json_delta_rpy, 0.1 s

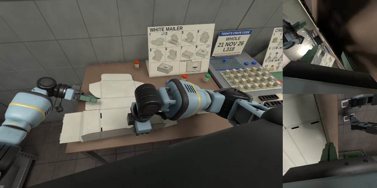R 346 -45 883, 2 21 -98, -100 2 -1, 3. L 552 119 877, -25 -87 -43, 71 14 -69, 80. Base. Head -15 52. Camera 155 -19 1367, 60 -16 -79, -26 -97 0

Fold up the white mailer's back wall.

{"right": {"grip": 0.00}, "left": {"position": {"x": -0.6, "y": -3.7, "z": -0.8}}}
